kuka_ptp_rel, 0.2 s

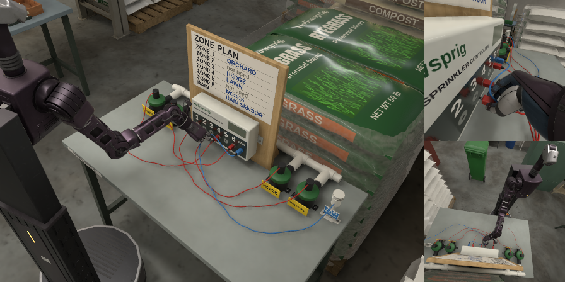R joints 18 3 25 84 -36 -69 96, 505 -417 117, 53 -10 -84, -28 -96 -6, 11, tips 12 28 105, 21 50 106, 6 52 106, -9 36 47, -18 35 43. Torso joints 832. Base. Camera -534 -976 1232, 64 33 -70, 45 -89 0

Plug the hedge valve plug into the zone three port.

PTP_REL {A1 1.69, A2 0.23, A3 -0.04, A4 -2.00, A5 -0.88, A6 -0.39, A7 0.67}
GRIP(0.0)
